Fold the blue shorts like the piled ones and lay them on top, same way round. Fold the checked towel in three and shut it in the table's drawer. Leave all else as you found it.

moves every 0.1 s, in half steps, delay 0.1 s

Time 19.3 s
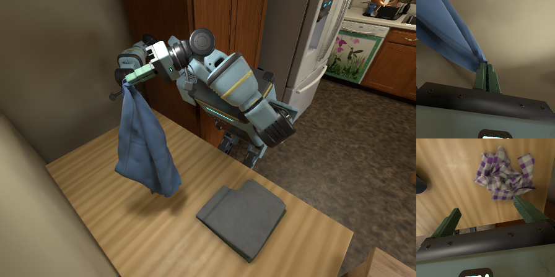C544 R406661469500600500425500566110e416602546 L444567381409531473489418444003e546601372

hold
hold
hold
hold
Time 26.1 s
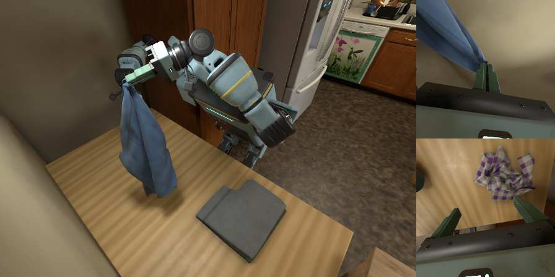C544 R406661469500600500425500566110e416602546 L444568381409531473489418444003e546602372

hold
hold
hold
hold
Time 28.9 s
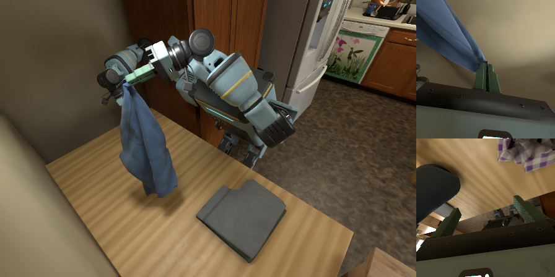C544 R412655457544588484473530592110e412604539 L444568381409531473489418444003e546601372

R506488476498526474500e482530504
R508490477496526473500e483534507
R508488477495526475500e485534508
R506488476497526476500e485534508
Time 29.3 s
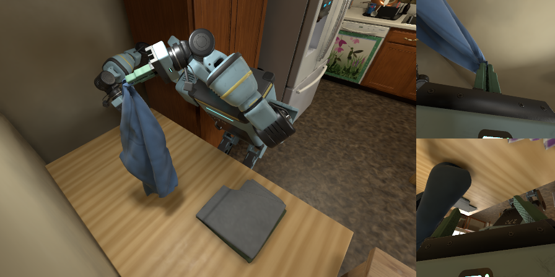C544 R413653452557578473498534594110e409609539 L444568381409531473489418444003e546602372

R506488476497526476500e485534508
R506488476497524476500e488532510
R506488476497524476500e490532511
R506488476496526473500e491534513
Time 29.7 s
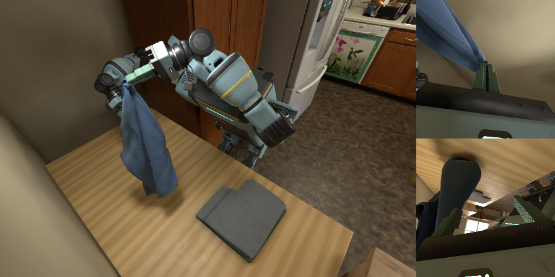C544 R415650446563566460522534591110e406616541 L444568381409531473489418444003e546601372

R505488478496526473500e491534513
R503486477497526476500e493534514
R501486476497524476500e494528511
R504488475497524476500e496526512
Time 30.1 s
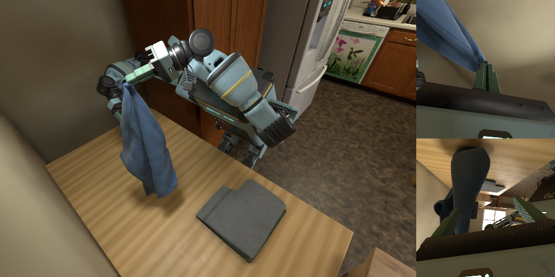C544 R415647441566553446546529584110e404624543 L444568381409531473489418444003e546601372

R504488475497526476500e497528514
R501488476497526476500e499526515
R501486478495526475500e499528515
R501486476495526475500e498530512
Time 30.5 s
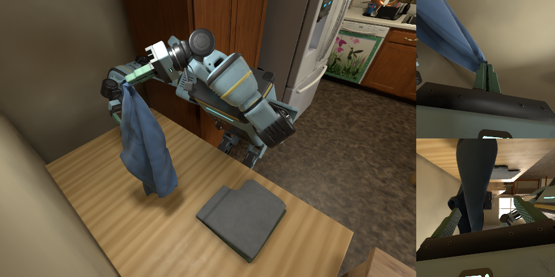C544 R416644436563539433565520573110e404629546 L444568381409531473489418444003e546602372

R501488478498526474500e500526513
R501488478498524474500e501522512
R501488478497524476500e500522509
R500490482496520482500e500520509
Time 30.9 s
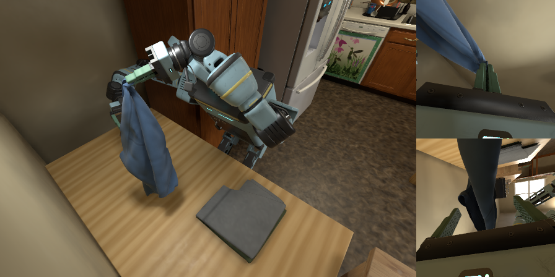C544 R416642430555526421581506559110e403635548 L444568381409531473489418444003e546602372

R499492488498514487500
R501496494499508493500
R501498498
hold
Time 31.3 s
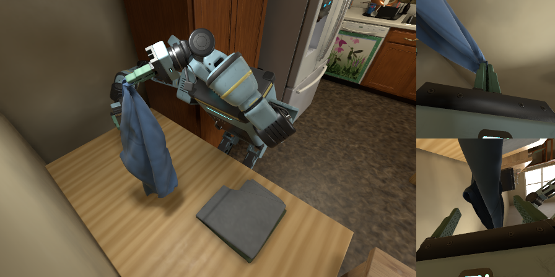C544 R416640428550521416586500551110e403637550 L444568381409531473489418444003e546601372

hold
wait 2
R491504486498496499473e491508482
R484508471498492499500e483512459
R474510455498488499500e475520440
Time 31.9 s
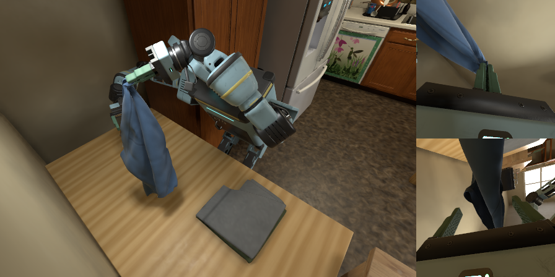C544 R415641426551520417585500553097e403638548 L444568381409531473489418444003e546601372

R468508445498486499500e473522422
R466512444499484497500e479522416 Le500498500
R466512444498484499500e483522412
R465512443498484499500e490520411
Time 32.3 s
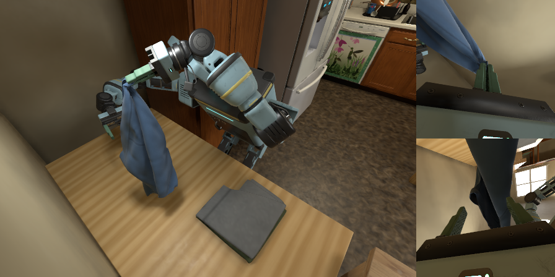C544 R408643415561519423578500562083e398642532 L444568381409531473489418444003e546601372

R466512444498486499500e494518409
R474510455498490499500
R483508468498492499500
R491496484
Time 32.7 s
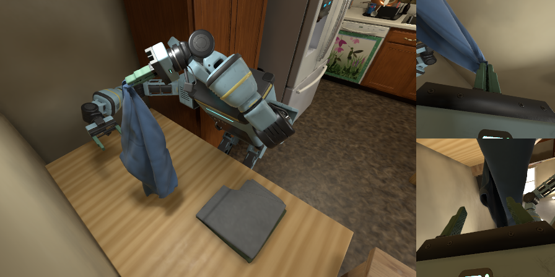C544 R402645404569517429572500570083e396646513 L444568381409531473489418444003e546602372

hold
hold
hold
hold
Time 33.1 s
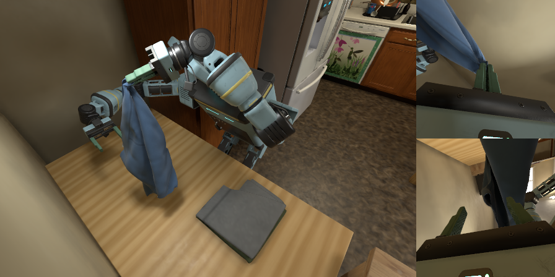C544 R401645402569517430571500570083e397646510 L444568381409531473489418444003e546602372

hold
hold
hold
hold
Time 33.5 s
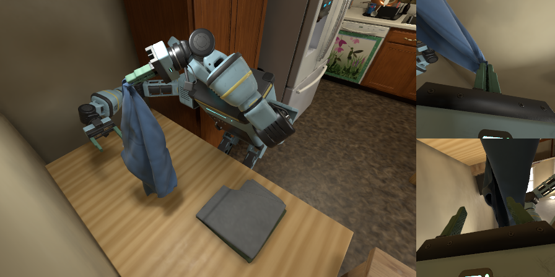C544 R401645402569517430571500570083e397646510 L444568381409531473489418444003e546602372

hold
hold
hold
hold
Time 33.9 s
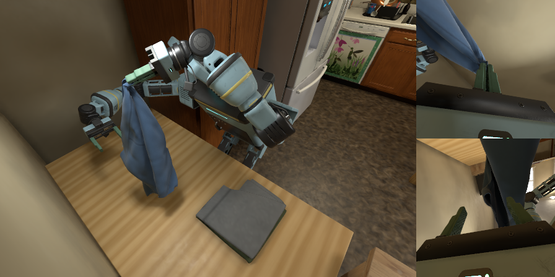C544 R401645402569517430571500570083e397646510 L444568381409531473489418444003e546602372

hold
hold
hold
hold
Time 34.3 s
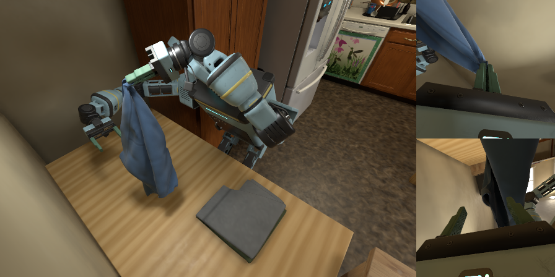C544 R401645402569517430571500570083e397646510 L444568381409531473489418444003e546602372

hold
hold
hold
hold
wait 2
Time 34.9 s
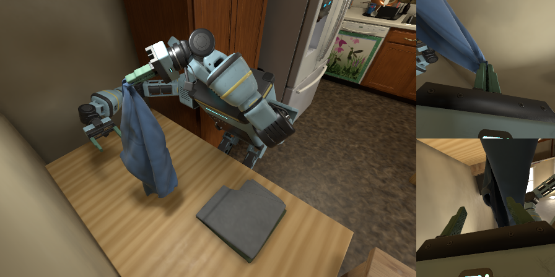C544 R401645402569517430571500570083e397646510 L444568381409531473489418444003e546602372

hold
hold
hold
hold
R508498489499496497474
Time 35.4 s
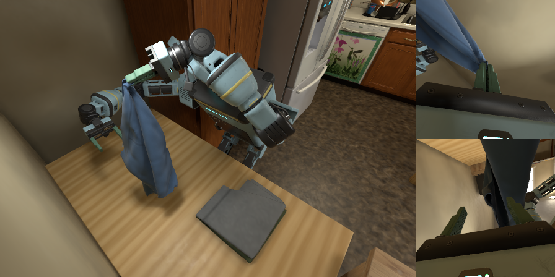C544 R401645402569517430571500570083e397646510 L444568381409531473489418444003e546602372

R517496477499494497500
R528498465497492496500
R535496460496490495500
R540498458496490495500
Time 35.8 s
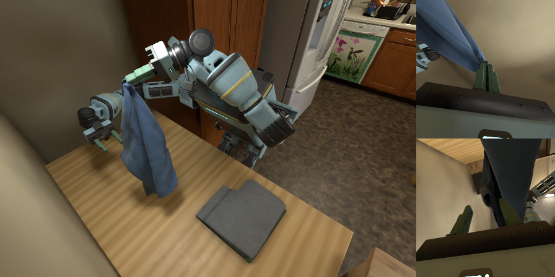C544 R406645397573514433567500574057e397647504 L444568381409531473489418444003e546602372

R542498459496492495500
R541500461497494496500
R542502463
R544504464
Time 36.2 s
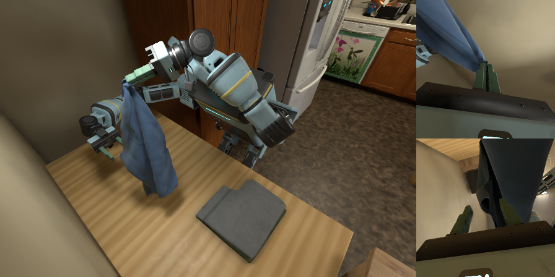C544 R415644388577510437563500578057e400649494 L444568381409531473489418444003e546602372

R544506464
R536506471
R526506480
R512504490
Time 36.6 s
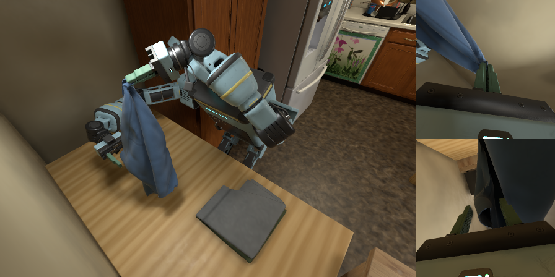C544 R423645381577510437563500578057e401649490 L444568381409531473489418444003e546602372

hold
hold
hold
R500500500500500500460
R500500500500500500460
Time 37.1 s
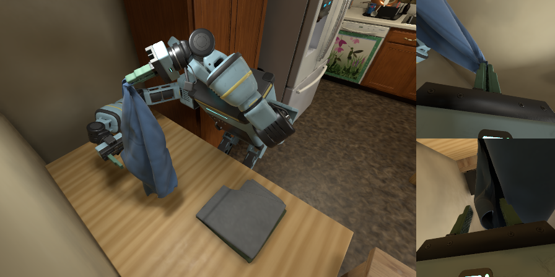C544 R424646380577511437563500578057e401650489 L444568381409531473489418444003e546602372

R500500500500500500460
R502500501500500500462
hold
hold
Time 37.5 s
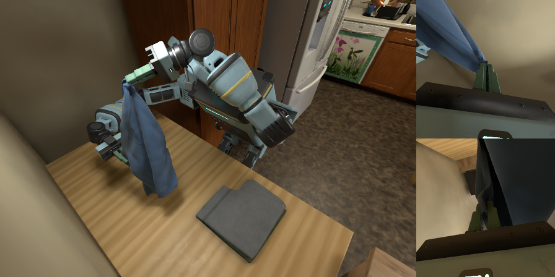C544 R424646380577510437563500578004e401650489 L444568381409531473489418444003e546602372

hold
hold
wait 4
R486494518502502501500 L501500498496500500500
R473488538503504499500e488498539 L501502498492500498500
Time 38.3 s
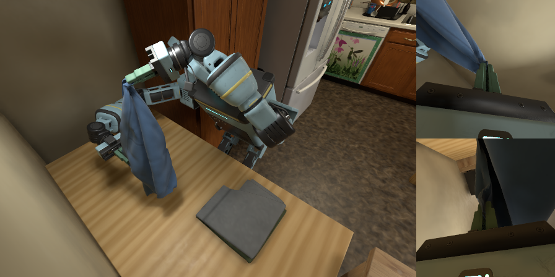C544 R424646381577511437563499578003e401650489 L444568381409531473489418444003e546602372

R461480556504504497500e486498556 L499504497488500496500
R457476568505504498500e485490562 L498506495486500493500
R462470568505506498500 L499506488484500492500
R472466562505506498500 L499504488483502493500
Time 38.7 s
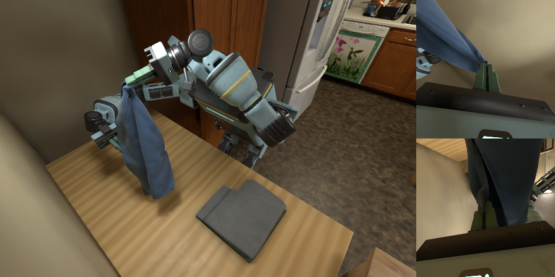C544 R415641393575512434566496575003e398648500 L444569380410533470485414452003e546601372

R485466553506504497500 L500504487485500494500
R497464544506504497500 L499504484484500492500
R512460533506506497500 L500502482481500490500
R523454530505508496500 L501502480478500486500
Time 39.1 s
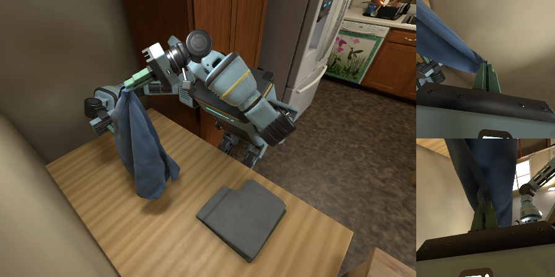C544 R413634404572514432569491572003e397644512 L444570377412535467478410463003e546600372

R532448528506508494500 L503502477476502485500
R536442530506508494500 L504502471476502485500e495502502
R540438530506508494500 L505502464476500485500e489508499
R543438530504506493500e506480532 L505502460478500486500e494504499
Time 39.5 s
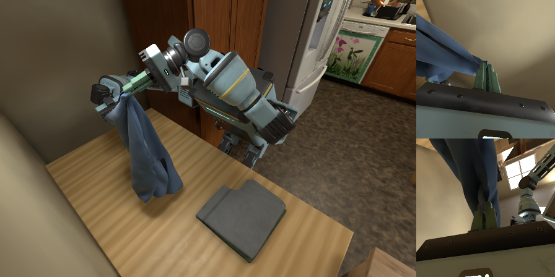C544 R420622411568514428573486567003e397639521 L445571371416538461467408480003e546600373

R543436530504506493500e505486525 L506500458476502485500e499498502
R542436527506508494500e505484521 L507500456477502483500
R544436523506508494500 L506500458477500483500
R542440520504506493500 L506500458476500485500
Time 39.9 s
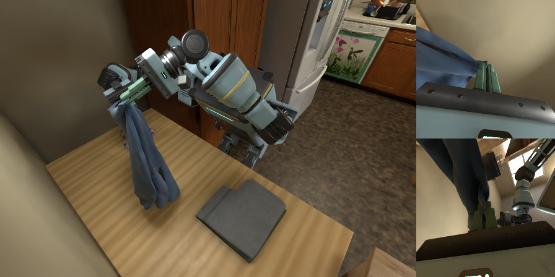C544 R430608417565514425576480562003e398634527 L446571362421541455456410496003e545600374

R537446515504506493500 L506502458478502486500
R537450511501504494500 L506500458478502486500
R541452504497502494500 L503500461481502485500
R544454498494500494500 L502500462483502484500
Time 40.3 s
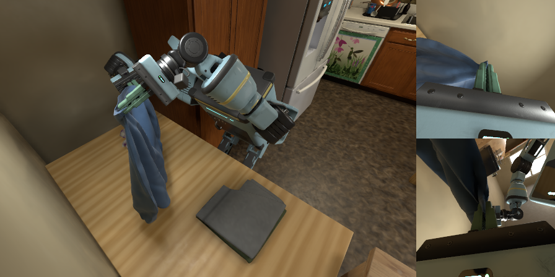C544 R438597420563513423577475559003e400628530 L447571352425542449446417511003e546599374

R548454491493498496500 L502502462483502484500
R553456485493498496500 L503502461483504484500
R559458479493498496500 L504502459483504484500
R562460476491498495500e506474463 L501502460482502486500
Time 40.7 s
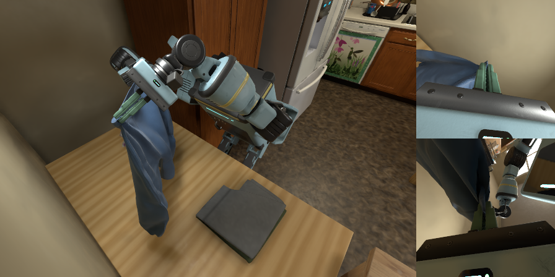C544 R450587418564507423575475561003e401622527 L448572344429545446436426522003e544598375

R565462471491498495500e507474456 L501502460482502486500
R565462467492498494500e511470454 L502502458483504484500
R566464460494498494500e517462450 L503500456483504484500
R565466458493498496500e522458450 L502500458483502484500
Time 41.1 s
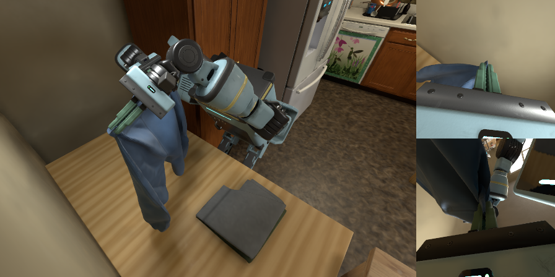C544 R464579411566501425573476564003e403616517 L448572335433547442429437532003e542598377

R554474465493500496500 L500500466486500488500
R538482475495500497500 L499500477490500493500
R520490488 L500500487493500496500
hold
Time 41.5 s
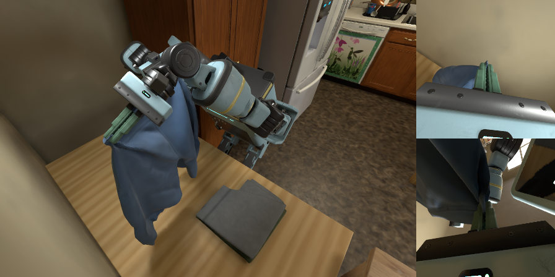C544 R475574404566497425572476565003e407608508 L448572329436547439425446538003e539597379

hold
hold
L499502497
hold
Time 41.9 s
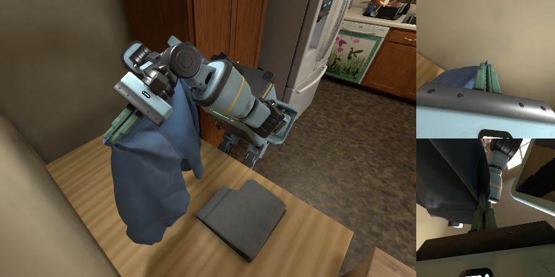C544 R475574403566497425572476565003e408608508 L449572329436546439425447539003e539597379

hold
hold
hold
hold
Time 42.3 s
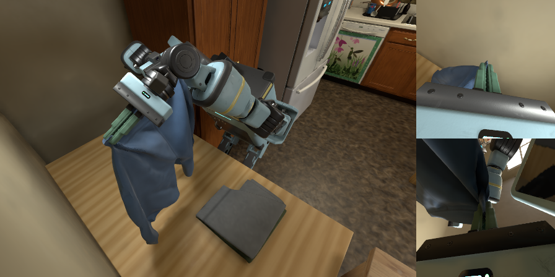C544 R475574403566497425572476565003e408608508 L448572329436546439425447539003e539598379

hold
hold
hold
hold
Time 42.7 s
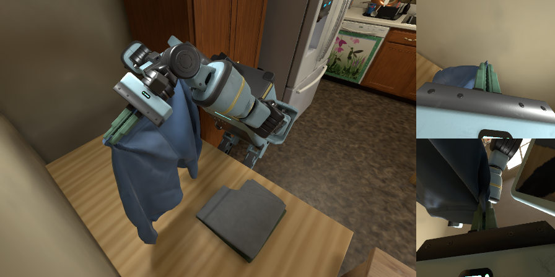C544 R475574403566497425572476565003e408608508 L448572328436546439425447539003e539598379

hold
hold
hold
hold
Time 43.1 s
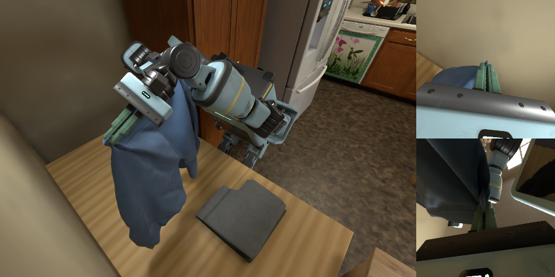C544 R475574403566497425572476565003e408608508 L448572328436546439425447539003e539598379

hold
hold
hold
hold
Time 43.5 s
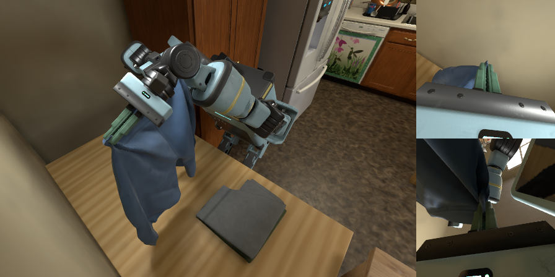C544 R475574403566497425572476565003e408608508 L448572328436546439425447539003e539598379

hold
hold
hold
hold
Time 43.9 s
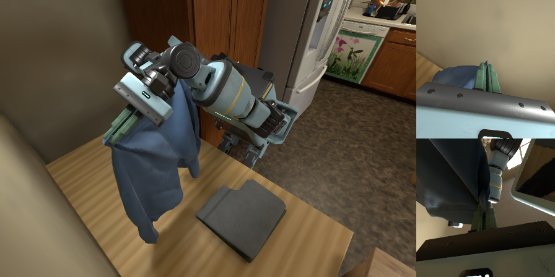C544 R475574403566497425572476565003e408608508 L448572328436546439425447539003e539598379

hold
hold
hold
hold
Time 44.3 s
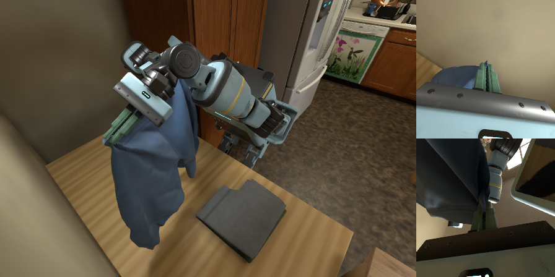C544 R475574403566497425572476565003e408608508 L448572328436546439425447539003e539598379

hold
hold
hold
hold
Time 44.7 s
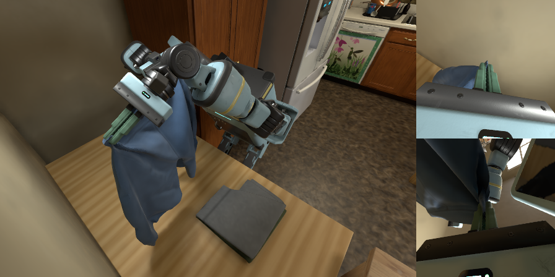C544 R475574403566497425572476565003e408608508 L448572328436546439425447539003e539598379

hold
hold
hold
hold
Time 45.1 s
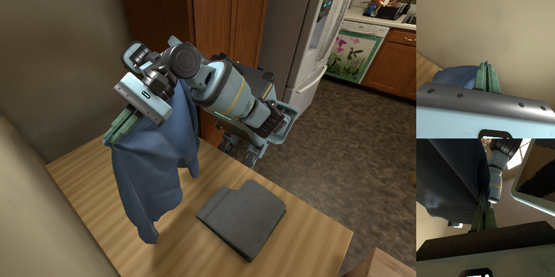C544 R475574403566497425572476565003e408608508 L449572328436546439425447539003e539598379

hold
hold
hold
hold
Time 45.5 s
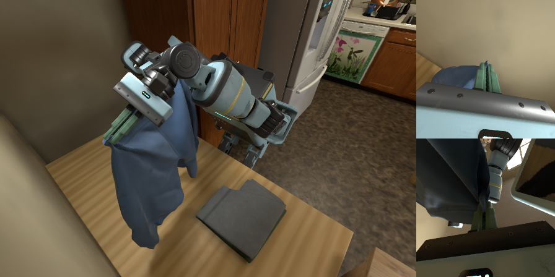C544 R475574403566497425572476565003e408608508 L448572328436546439425447539003e539598379

hold
hold
hold
hold
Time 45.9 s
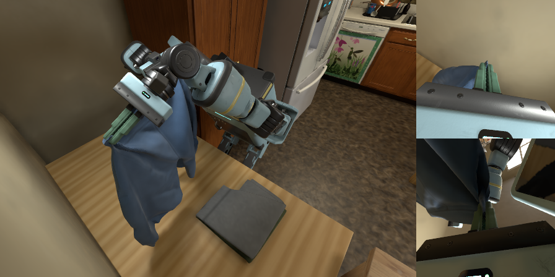C544 R475574403566497425572476565003e408608508 L448572328436546439425447539003e539598379

hold
hold
hold
hold
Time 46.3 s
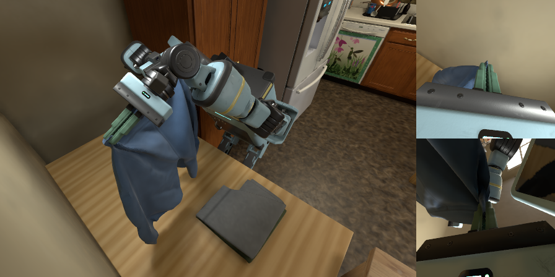C544 R475574403566497425572476565003e408608508 L448572328436546439425447539003e539598379

hold
hold
hold
hold
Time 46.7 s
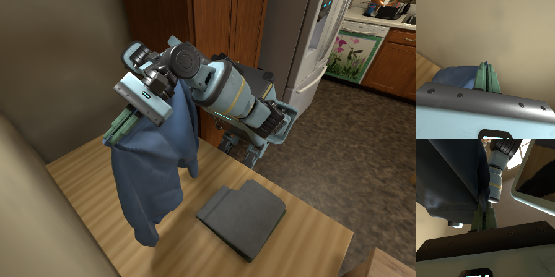C544 R475574403566497425572476565003e408608508 L449572328436546439425447539003e539598379

hold
hold
hold
hold
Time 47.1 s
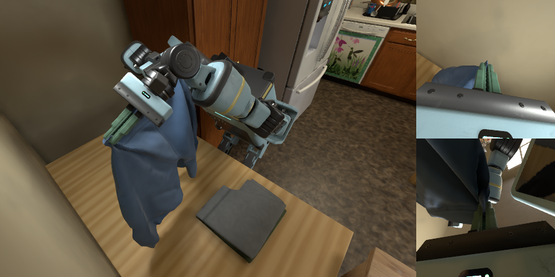C544 R475574403566497425572476565003e408608508 L448572328436546439425447539003e539598379

hold
hold
hold
hold
